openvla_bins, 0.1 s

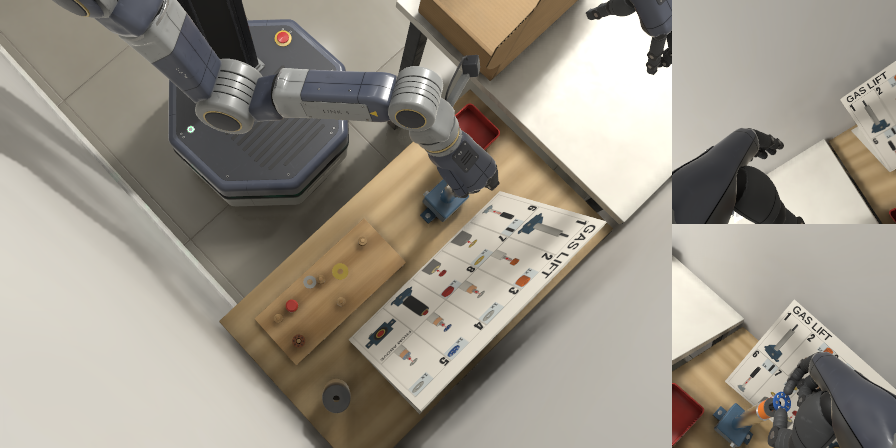R 213 -85 1145, 2 14 99, 78 61 -10, 10, tips 18 29 107, 18 63 108, 6 44 63, -10 43 56, -22 42 51. L 420 -269 1007, 0 17 99, -73 -67 12, 96, tips 15 12 123, 21 -106 124, 4 -106 125, -13 -107 122, -28 -104 102. Camera 1351, 0 -17 -98

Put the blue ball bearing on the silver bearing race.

128 128 130 128 128 128 0 128 128 128 128 128 128 128 128 128 128 128 128 128 128 128 128 128 128 128 128 128 255 128 128 128 128 128 128 128 128 128 128 128 128 128 128 128
